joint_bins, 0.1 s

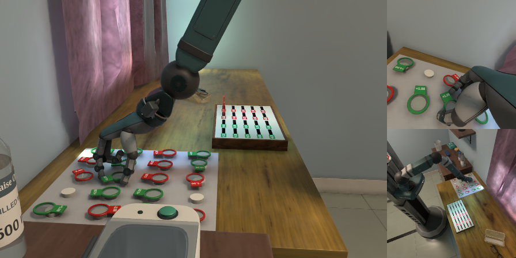R joints -33 71 82 -14 28, 600 384 23, -5 31 -95, 98 18 0, 25, tips 15 19 124, 16 75 126, 6 43 74. Torso joints 714. Base. Camera 85 833 354, 54 -77 -33, -82 -58 0

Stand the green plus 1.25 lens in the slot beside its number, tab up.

127 128 124 136 97 67 128 128 128 128 128 128 128 128 128 128 128 128 128
